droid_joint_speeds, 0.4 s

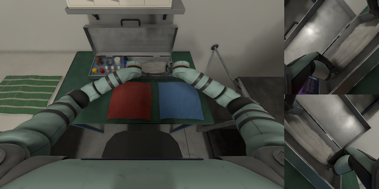R joints 45 42 -45 99 38 -78 81, 584 -175 32, 19 0 -98, 98 0 19, 0, tips 13 36 103, 17 48 105, 4 49 104. L joints 54 21 -51 87 33 -90 91, 585 28 31, 18 0 -98, -98 0 -18, 0, tips 15 -37 103, 16 -48 105, 4 -47 105. Torso joints 236. Base. Head 0 54. Camera 133 -1 541, 47 0 -88, 0 -100 0

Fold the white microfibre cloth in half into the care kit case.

[0.00, 0.00, 0.00, 0.00, 0.00, 0.00, 0.00, 0.75, -0.004, -0.052, 0.014, 0.003, 0.042, 0.011, 0.000, 0.021, 0.005, 0.00, 0.00, 0.00, 0.00, 0.00, 0.00, 0.00, 0.74, -0.004, 0.058, 0.011, 0.002, -0.046, 0.009, 0.000, -0.030, 0.004, 0.000, 0.000, 0.000, 0.000, 0.00, 0.00]
